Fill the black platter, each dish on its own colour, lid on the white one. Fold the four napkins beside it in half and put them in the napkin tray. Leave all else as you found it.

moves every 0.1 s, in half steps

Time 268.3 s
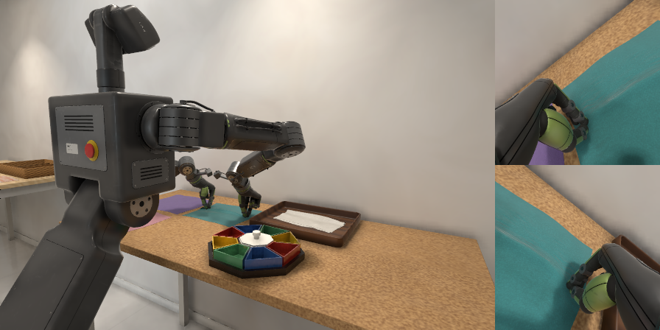C509 R502592540497600504553498585000t514540621i522544623m507547621r491540559l479540553e529510461 L458591570505600498447502415000t515466622i522459622m506451622r490460564l479460557e368555533

Rt505527487l500501498 L499502498t503471488i496510494m499515493r500500497l501500497
R499504498 Lt504474489i496512493m498514493r500500497
Rm500491495r499501499l500501499 L498506497r500500497l501499498
L498506497t504473488m498515492r500500497l500500498
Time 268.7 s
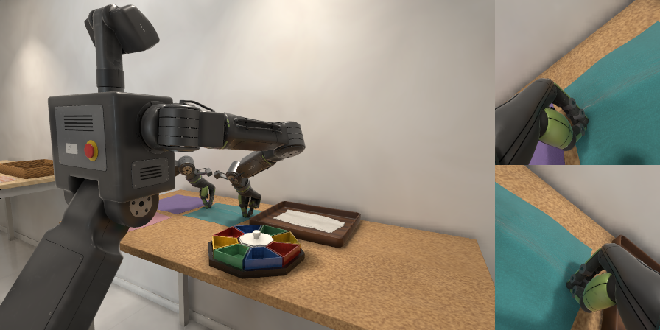C509 R502592540496600504553498585000t514541621i522544623m505546621r490541557l478542551e529510461 L458591571506600499447502415000t515464622i522457623m506452623r490460561l479460555e368555533

Rr499501499 Lm498516492r500500497l500500498
Rr500502499 Lt504472487l500500498
L498506497m498517491r500499498l500499498
L498506497
Lr500499498l500499499
Lr499499499l500499499
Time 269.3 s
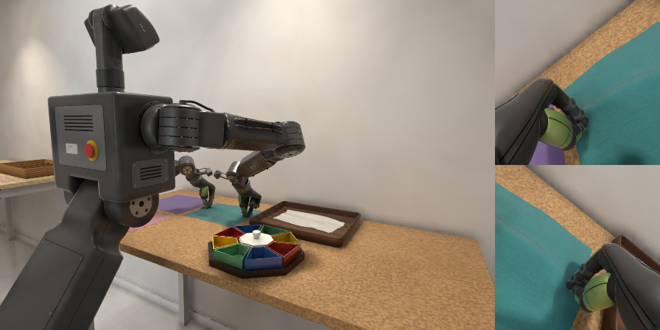C509 R502592540496600504553498585000t514541621i522544623m505546621r490543556l478542551e529510461 L458590570506600499447502415000t515464622i522457623m506453624r490459557l478459552e369555533

Lt504471486
R500498500 L500498500500500500500r500499499
Lr500498499
hold
Lm498516490
